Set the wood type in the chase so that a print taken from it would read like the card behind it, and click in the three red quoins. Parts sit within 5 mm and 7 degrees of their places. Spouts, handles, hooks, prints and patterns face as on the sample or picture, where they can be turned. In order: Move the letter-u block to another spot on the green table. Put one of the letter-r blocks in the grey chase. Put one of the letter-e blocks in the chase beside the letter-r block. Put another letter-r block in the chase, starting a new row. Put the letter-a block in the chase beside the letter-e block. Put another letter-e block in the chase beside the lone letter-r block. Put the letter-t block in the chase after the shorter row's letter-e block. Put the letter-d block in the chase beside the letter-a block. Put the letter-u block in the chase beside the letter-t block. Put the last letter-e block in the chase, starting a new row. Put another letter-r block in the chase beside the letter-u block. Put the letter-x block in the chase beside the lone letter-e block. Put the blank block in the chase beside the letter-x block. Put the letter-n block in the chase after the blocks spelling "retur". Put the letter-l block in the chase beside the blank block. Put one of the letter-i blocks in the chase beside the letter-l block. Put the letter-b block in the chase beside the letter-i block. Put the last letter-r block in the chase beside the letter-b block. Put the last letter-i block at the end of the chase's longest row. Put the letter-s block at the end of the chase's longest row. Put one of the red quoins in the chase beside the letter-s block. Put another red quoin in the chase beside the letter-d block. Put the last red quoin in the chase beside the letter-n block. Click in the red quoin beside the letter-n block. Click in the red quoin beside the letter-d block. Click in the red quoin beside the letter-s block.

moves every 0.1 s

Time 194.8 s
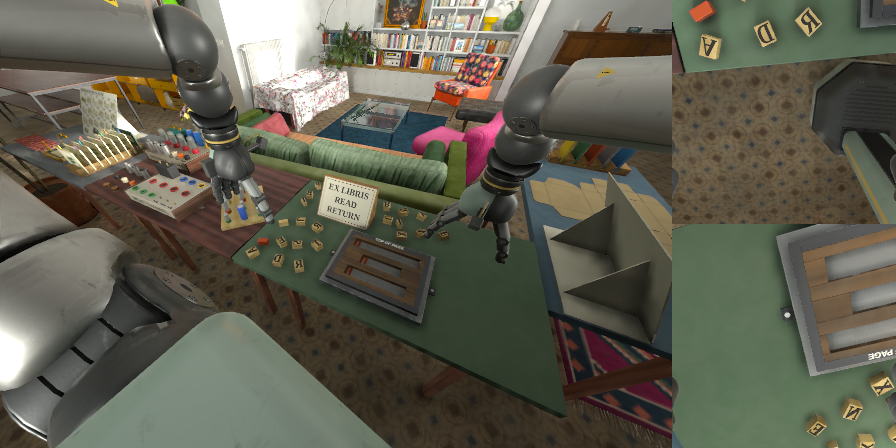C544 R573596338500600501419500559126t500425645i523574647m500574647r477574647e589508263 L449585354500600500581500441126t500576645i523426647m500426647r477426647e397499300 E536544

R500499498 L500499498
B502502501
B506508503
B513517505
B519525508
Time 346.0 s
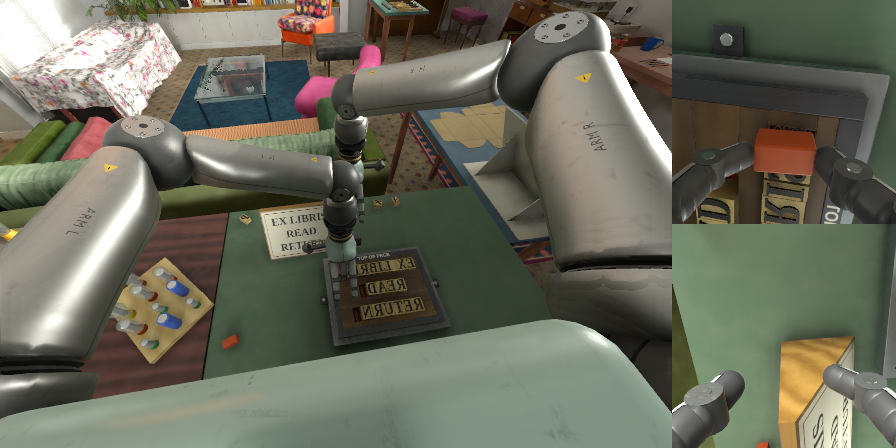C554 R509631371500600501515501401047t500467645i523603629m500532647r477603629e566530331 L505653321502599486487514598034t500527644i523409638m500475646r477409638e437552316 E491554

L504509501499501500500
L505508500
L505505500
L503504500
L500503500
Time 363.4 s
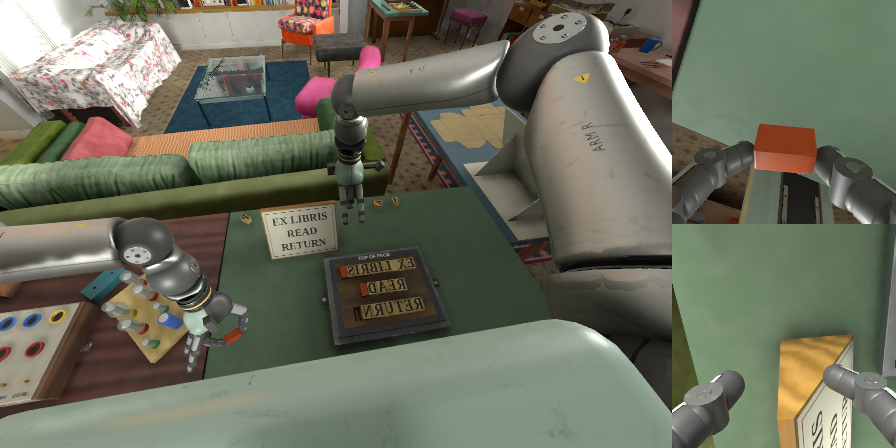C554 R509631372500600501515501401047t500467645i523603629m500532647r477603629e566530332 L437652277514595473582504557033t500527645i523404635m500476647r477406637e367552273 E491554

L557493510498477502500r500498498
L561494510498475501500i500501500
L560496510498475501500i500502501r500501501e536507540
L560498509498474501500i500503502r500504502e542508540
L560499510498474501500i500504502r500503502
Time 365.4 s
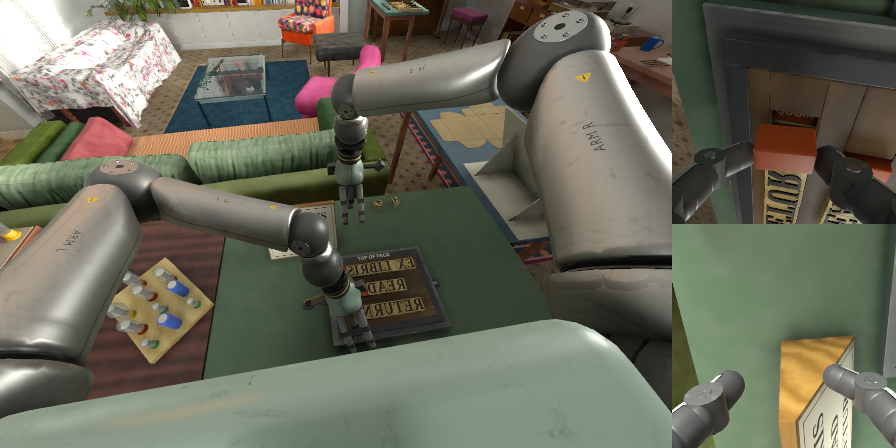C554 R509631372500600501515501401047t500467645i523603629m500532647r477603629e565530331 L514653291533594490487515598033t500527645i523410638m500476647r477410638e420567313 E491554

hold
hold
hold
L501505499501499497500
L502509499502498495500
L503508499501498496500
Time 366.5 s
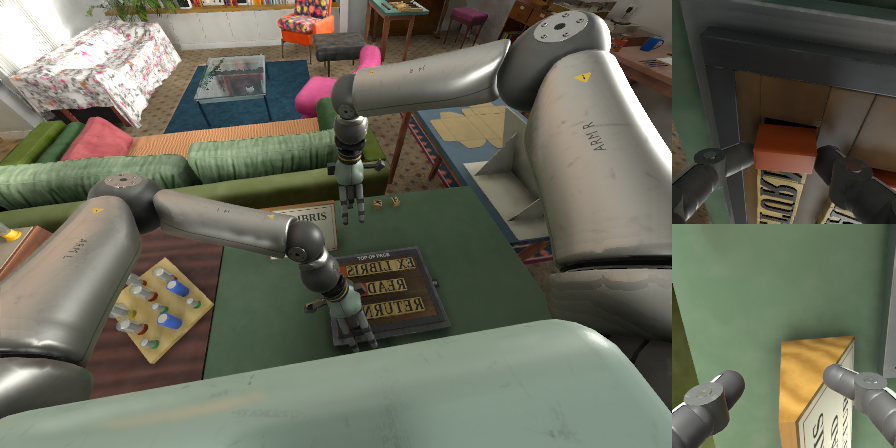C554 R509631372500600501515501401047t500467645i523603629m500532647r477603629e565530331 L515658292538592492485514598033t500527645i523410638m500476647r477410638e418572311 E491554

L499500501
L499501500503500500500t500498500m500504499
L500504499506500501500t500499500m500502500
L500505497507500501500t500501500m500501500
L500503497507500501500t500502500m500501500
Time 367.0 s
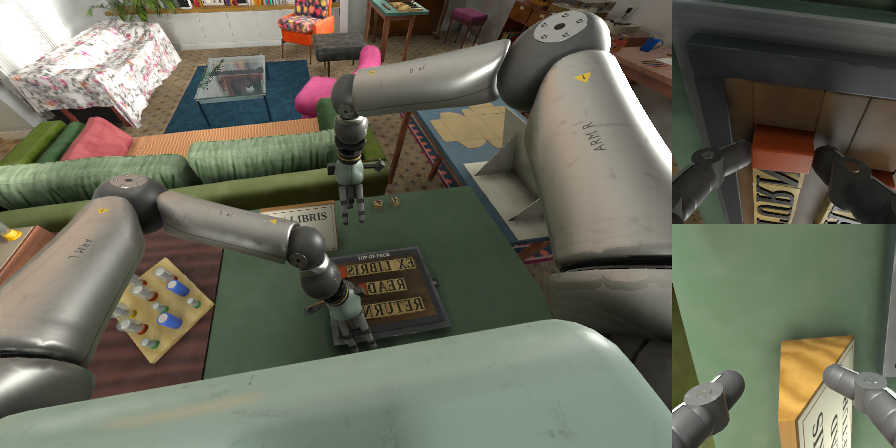C554 R509631372500600501515501401047t500467645i523603629m500532647r477603629e565530331 L515659292537593499485507599035t500526645i523410638m500474647r477410638e419572311 E491554

L500503497505500501500m500500499
Lt500503500
Lt500505500m500498499
L499501498500500500500t500507501m500496500
Lt500508501
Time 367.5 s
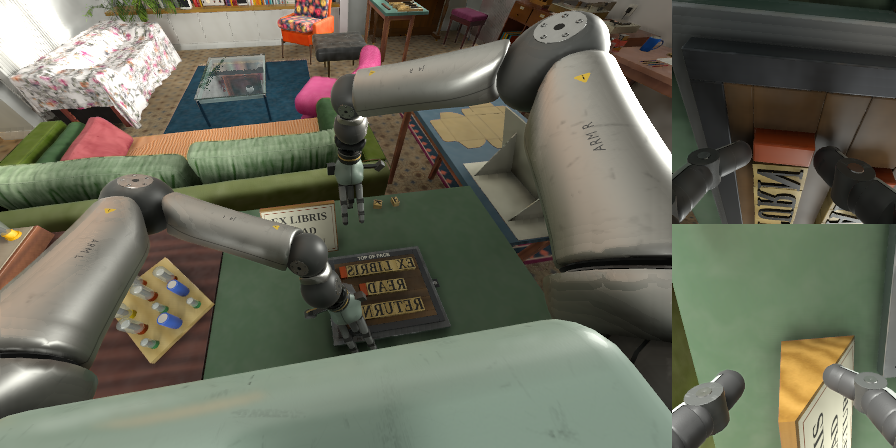C554 R509631372500600501515501401047t500467645i523603629m500532647r477603629e565530331 L515660291537593504486501599038t500528644i523410638m500472646r477410638e421573312 E491554

Lt500508501m500498500
Lt500508501
L500497500
L500492500t500506501
L500489499499500502500t500500501i500497498r500497498
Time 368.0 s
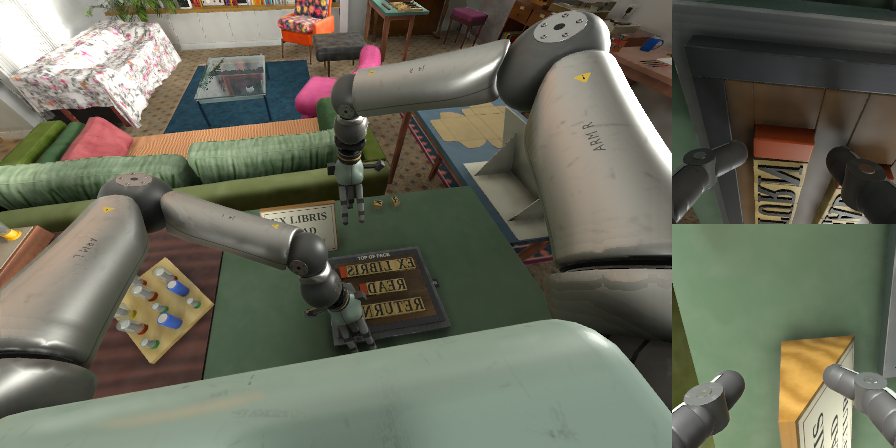C554 R509631372500600501515501401047t500467645i523603629m500532647r477603629e565530331 L515658292537593504485501599048t500536645i523410638m500470647r477410638e421572312 E491554

L500489498499500504500t500498500i500488491m500502500r500488491
L502492498499500510500t500494499m500505500
L503495498499501517500t500494499i500491494
L504497498498501520500t500494500m500505500e560473508
L503498498498500520500t500495500m500505500e561467503
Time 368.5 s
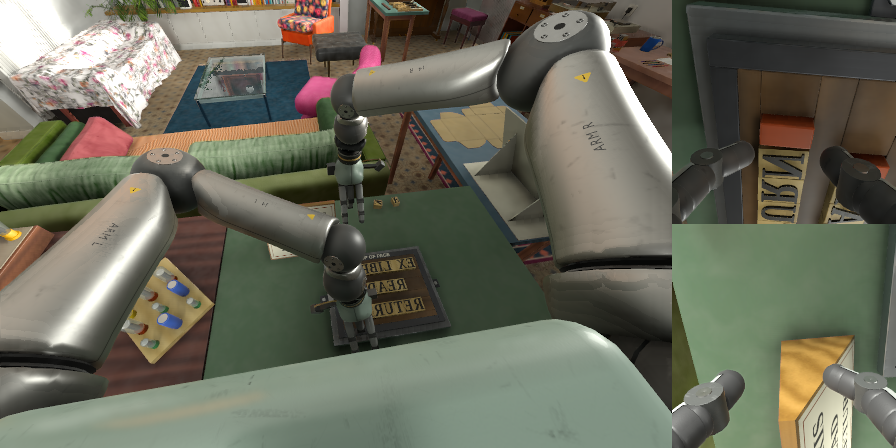C554 R509631372500600501515501401047t500467645i523603629m500532647r477603629e566530331 L516655291519598502486501599040t500531645i523397629m500474646r477398630e441562316 E491554

L501498498499500515500t500495500m500505500
L500498499500500508500t500495500m500505500
Lt500495500m500505500
Lt500495500m500505500
L499499499500500500500t500495500m500505500
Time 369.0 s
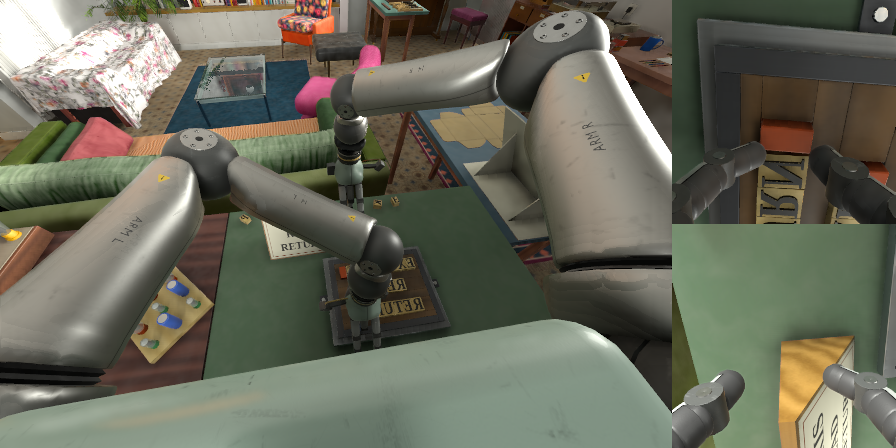C554 R509631372500600501515501401047t500467645i523603629m500532647r477603629e565530331 L516655291500600501486499599024t500524645i523397629m500482647r477398629e453556316 E491554

Lt500495500m500505500
Lt500495500m500505500
Lt500495500m500505500
Lt500495500m500505500
Lt500495500m500505500
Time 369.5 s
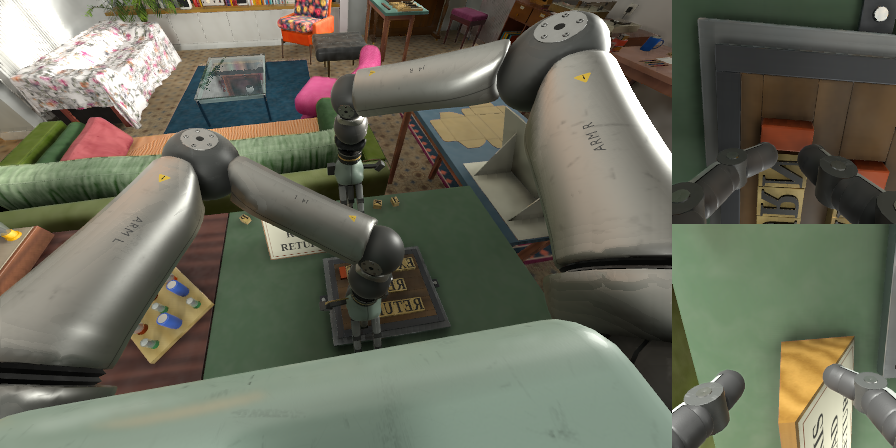C554 R509631372500600501515501401047t500467645i523603629m500532647r477603629e565530331 L516655291500600501486499599010t500517645i523397629m500489647r477398629e453556316 E491554

Lt500495500m500505500
Lt500495500m500505500
Lt500495500m500504500
L500500499t500495500
L500502499t500495500
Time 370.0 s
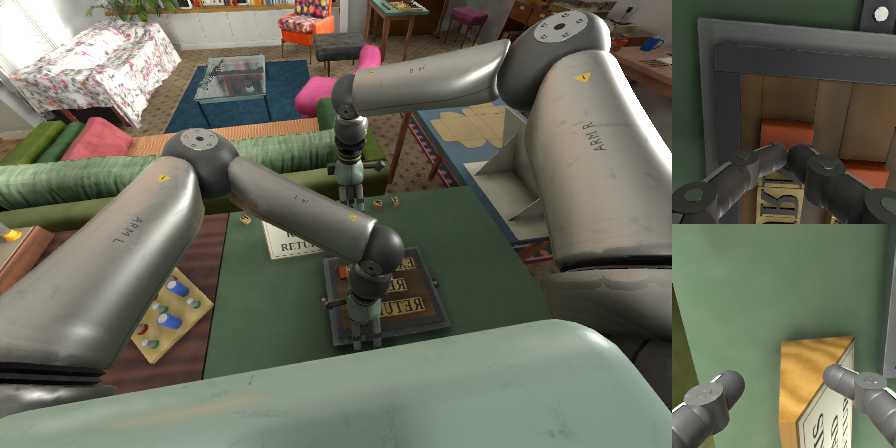C554 R509631372500600501515501401047t500467645i523603629m500532647r477603629e565530331 L516655291500600501486499599000t500511645i523397629m500495647r477398629e453556316 E491554

L500505498t500499500m500502499
L499508498t500497498i500502502m500507497r500501501
L499511499t500497498i500504504r500503503
L499511499i500505504
L499512499i500504504r500505504
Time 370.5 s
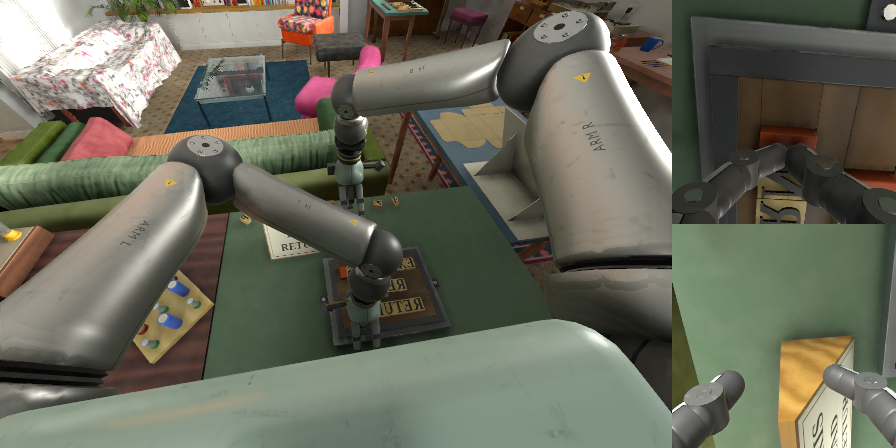C554 R509631372500600501515501401047t500467645i523603629m500532647r477603629e565530331 L516658291500600501486499599000t500509644i523401632m500495646r477400631e454558316 E491554

L499514499i500504503r500506505
Li500504503r500506505
Li500504503r500505504
L499508499
L499501499i500503502
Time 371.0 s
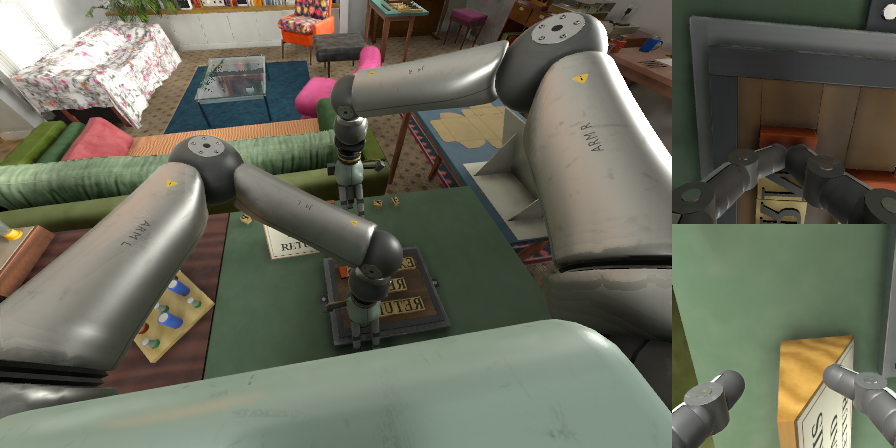C554 R509632372500600501515501401047t500467645i523603629m500532647r477603629e565530332 L516658291500600501486499599000t500509644i523406636m500495646r477407637e454558316 E491554

L500495500
L500489502499500500500r500502501
L503489511i500501501e498489501
L507495522
L509499531
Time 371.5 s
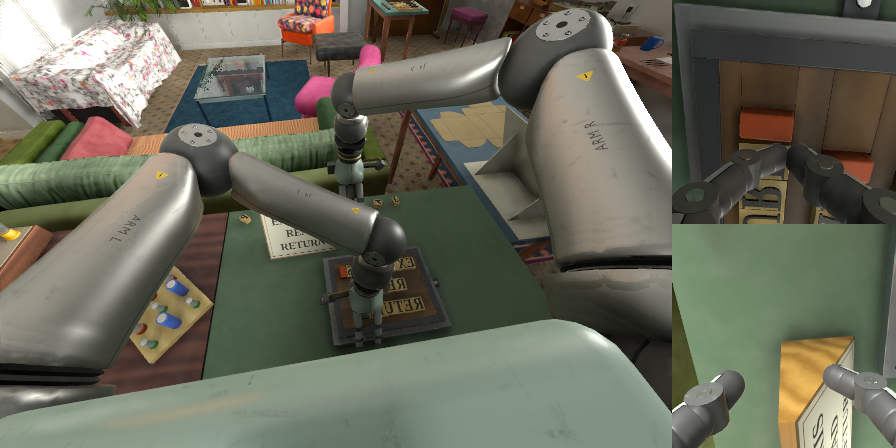C554 R509630372500600501515501401047t500467645i523603629m500532647r477603629e565529331 L518654297500600500486500599000t500510645i523408638m500496646r477410638e454554316 E491554

L509502534i500500499
L506507524i500499499
L503510510i500500499
L501511502i500501500
L499511499i500501501
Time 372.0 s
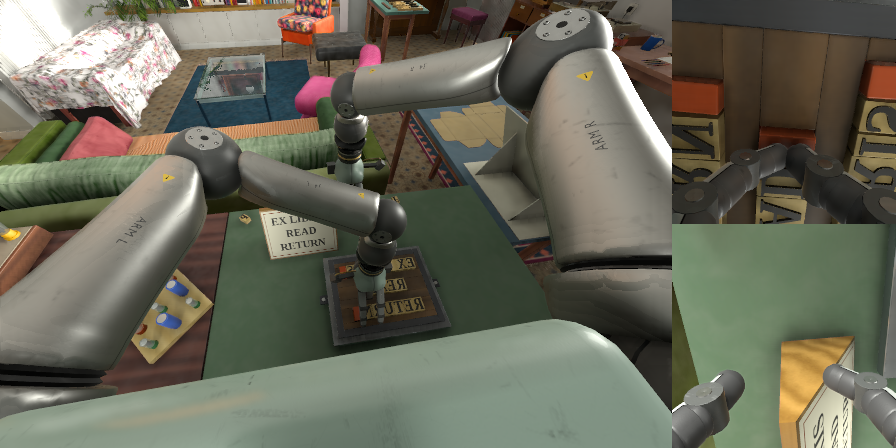C554 R509631371500600501515501401047t500467645i523603629m500532647r477603629e565529331 L521657307499600500486500599000t500509644i523409638m500496646r477410638e455555315 E491554

L500513499
L500514499
hold
L500511499
L500504499
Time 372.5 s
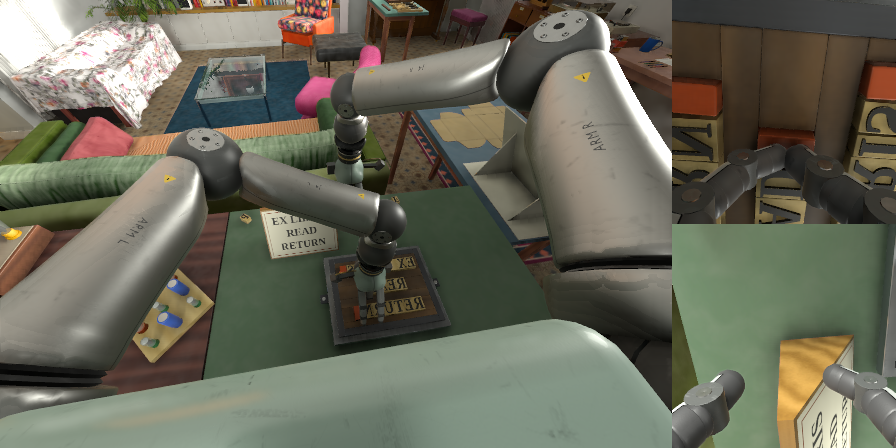C554 R509631372500600501515501401047t500467645i523603629m500532647r477603629e565530332 L521658308500600501486499599000t500509643i523409638m500495646r477410638e455555316 E491554

L500496499
L498491500
L494489502
L484492511
L474497522
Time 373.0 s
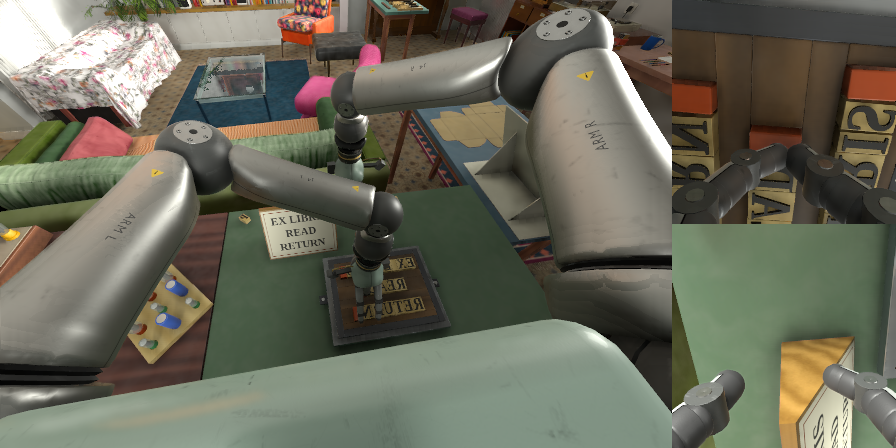C554 R509630371500600501515501401047t500467645i523603629m500532647r477603629e565529331 L519654309500600500486500599000t500510645i523409638m500496646r477410638e451553316 E491554

L470501526
L472504525
L482507515
L492510505
L498511500
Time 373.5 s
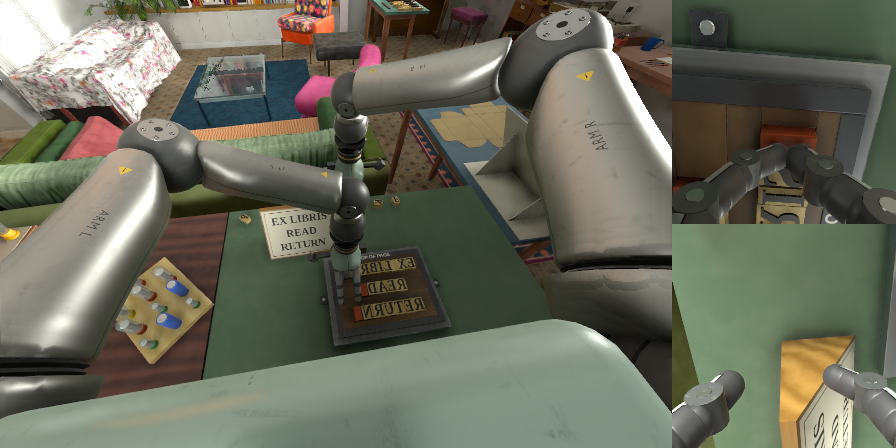C554 R509631371500600501515501401047t500467645i523603629m500532647r477603629e566529331 L507657320500600500486500599000t500510644i523409638m500496646r477410638e441553316 E491554

L500512499e502505499
L500513499
L500514499
L500512499
L500510499
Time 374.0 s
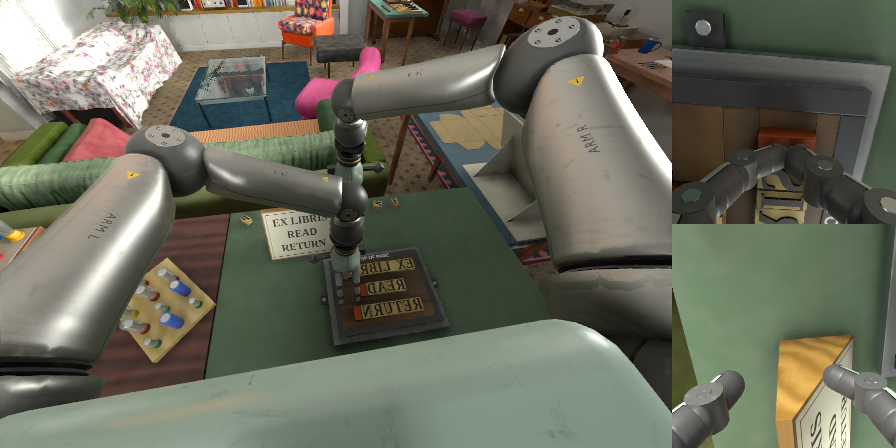C554 R509633372500600501515501401047t500467645i523603629m500532647r477603629e565531332 L507660322500600501486499599000t500509644i523409638m500495646r477410638e442555317 E491554

L500502499
L500494499
L500490499
L500489497
hold
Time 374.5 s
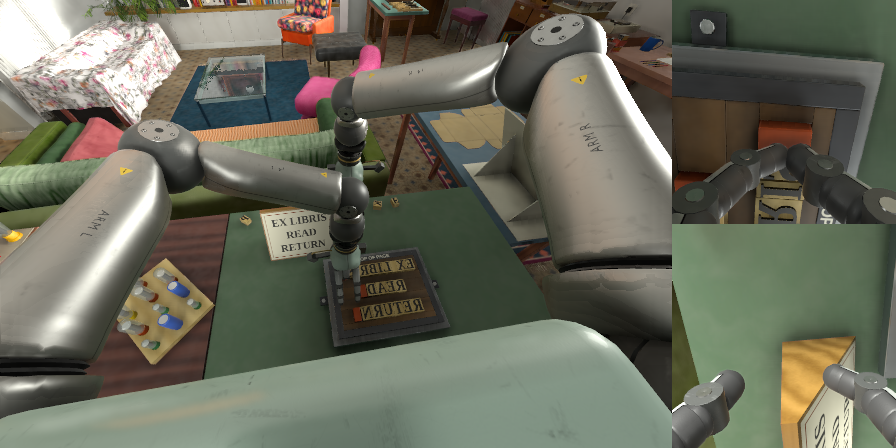C555 R509633371500600501515501401047t500467645i523603629m500532647r477603629e565531331 L507657321500600500486500599000t500510645i523409638m500496646r477410638e441553316 E491554

hold
hold
hold
L496496499t500498499i500499499m500503498r500499499
L491490497t500508500i500495496m500492500r500495496
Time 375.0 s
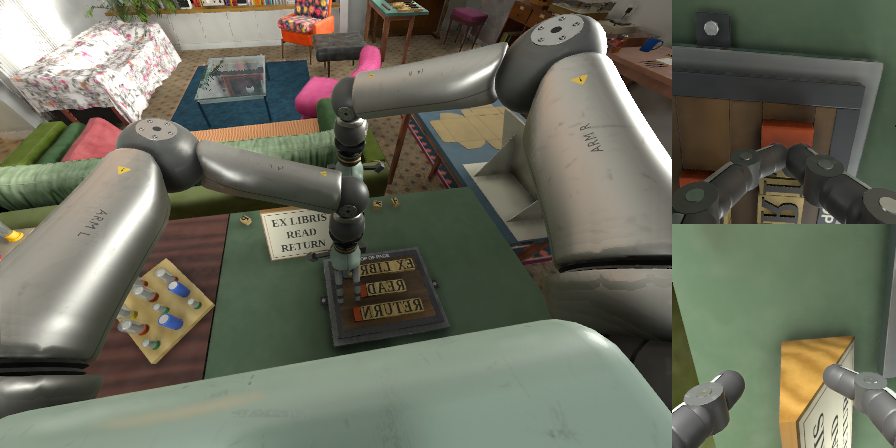C554 R509633372500600501515501401047t500467645i523603629m500532647r477603629e565531331 L507656320500600500486500599000t500510645i523409638m500496647r477410638e440552316 E491554

L480480495t500518501i500490492m500478501r500490493e480481498
L469471492t500523500i500489492m500474500e470468495
L460466490t500518500r500493494e460469492
L457465490e455472488
L459471491r500498498
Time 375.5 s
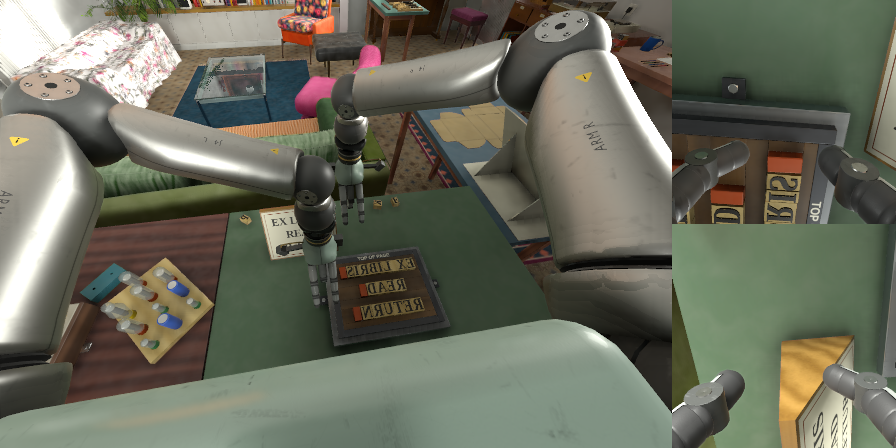C554 R509631372500600501515501401047t500467645i523603629m500532647r477603629e565530331 L489639317500600501486499599044t500532645i523397629m500470646r477400632e422537313 E491554

L465475492m500498500r500498498
L477484494e477485489
L488492496e490489494
L496497498e498494498
Lr500497498
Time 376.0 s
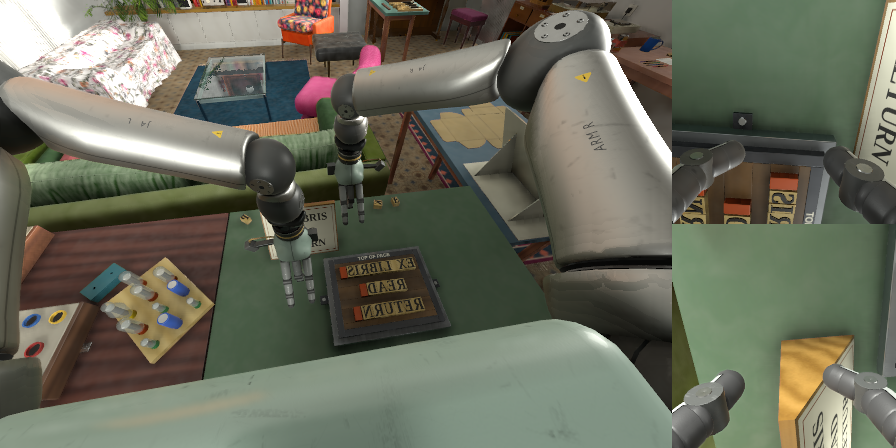C554 R509631372500600501515501401047t500467645i523603629m500532647r477603629e566530331 L478632315500600500486500599048t500533645i523397629m500468646r477402633e412529308 E491554

hold
Lr500496496
hold
Lr500498498
hold
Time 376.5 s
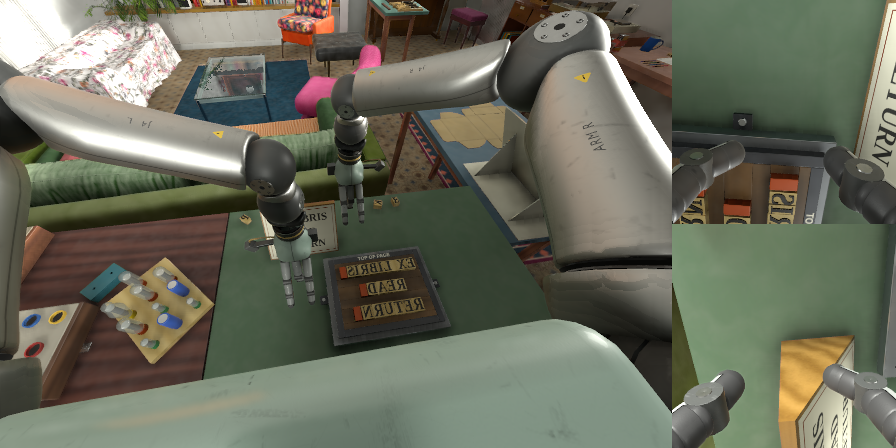C554 R509631372500600501515501401047t500467645i523603629m500532647r477603629e566530331 L478632315499600500486500599048t500534645i523397629m500468646r477398629e412529308 E491554

hold
hold
hold
hold
hold
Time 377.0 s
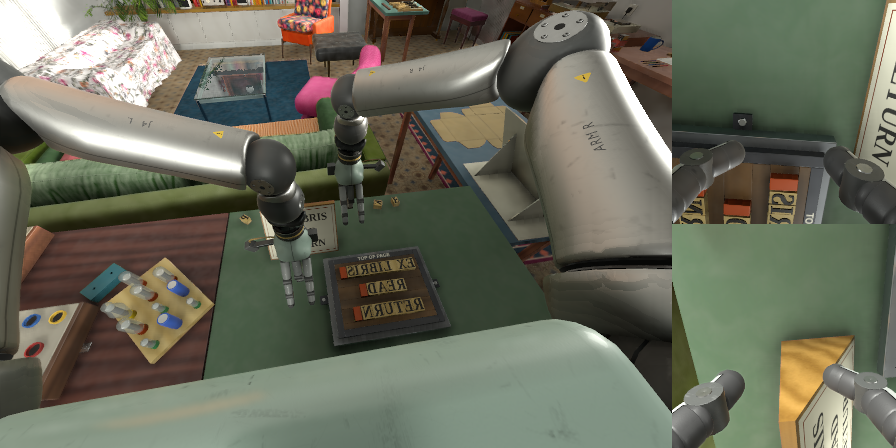C554 R509631372500600501515501401047t500467645i523603629m500532647r477603629e566530331 L478632315499600500486500599048t500534645i523397629m500468646r477397629e412529308 E491554

hold
hold
hold
hold
hold
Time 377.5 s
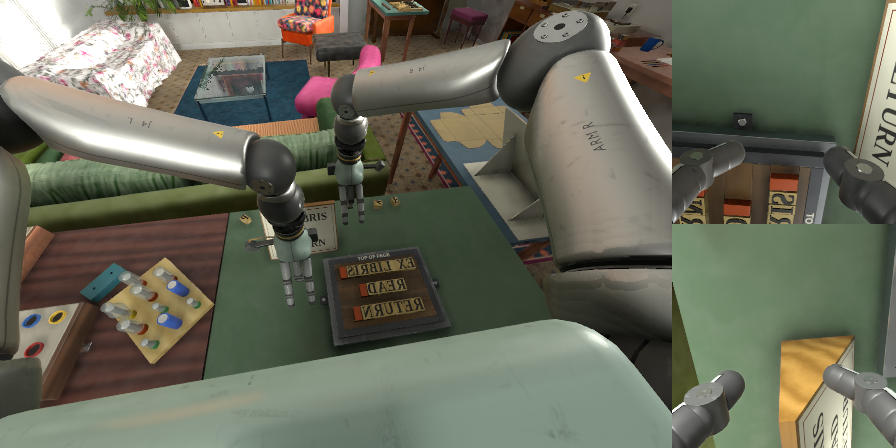C554 R509631372500600501515501401047t500467645i523603629m500532647r477603629e566530331 L478632315499600500486500599048t500534645i523397629m500468646r477397629e412529308 E491554

done
